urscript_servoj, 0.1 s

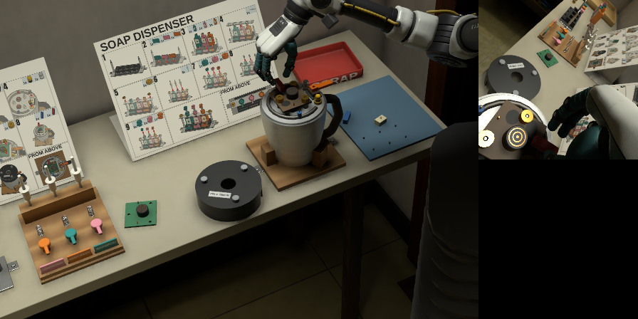R joints 18 43 101 62 -83 -25, 486 -376 1024, -1 -1 -100, 81 59 -1, 22, tips 14 28 124, 24 65 125, 6 65 125, -10 40 66, -21 39 59. Torso joints 452. Base. Camera 206 1011 2150, 19 -69 -70, -98 -20 -7
servoj([0.3143, 0.7494, 1.7677, 1.0835, -1.4519, -0.4364])
rq_move(197)
set_thumb([0.014, 0.028, 0.124])
set_index([0.024, 0.065, 0.125])
set_middle([0.006, 0.065, 0.125])
set_ring([-0.010, 0.040, 0.066])
set_little([-0.021, 0.039, 0.059])
set_torso([0.452])
set_base([0.000, 0.000, 0.0000])

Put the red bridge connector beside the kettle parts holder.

servoj([0.3029, 0.7467, 1.7646, 1.0795, -1.4400, -0.4426])
set_thumb([0.015, 0.028, 0.124])
set_little([-0.021, 0.040, 0.059])
set_base([0.000, 0.000, 0.0003])
